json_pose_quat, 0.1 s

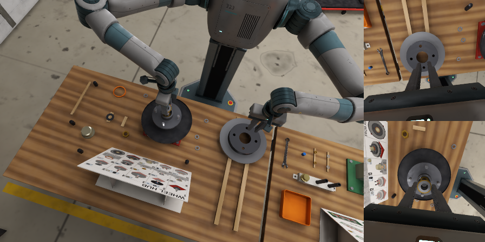R 528 -199 202, 0 0 -100, -100 -1 0, 44. L 504 199 203, 0 0 -100, 0 -100 0, 20. Base. Camera 932 -59 1044, -39 -6 -92, -29 95 6
{"right": {"position": [0.528, -0.199, 0.202], "rotation": [0.001, -0.711, 0.703, 0.001], "gripper": 0.044}, "left": {"position": [0.504, 0.199, 0.203], "rotation": [0.001, -1.000, -0.001, 0.000], "gripper": 0.020}, "base": [0.000, 0.000, 0.000]}

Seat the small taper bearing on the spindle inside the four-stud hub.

{"right": {"position": [0.528, -0.198, 0.189], "gripper": 0.035}}
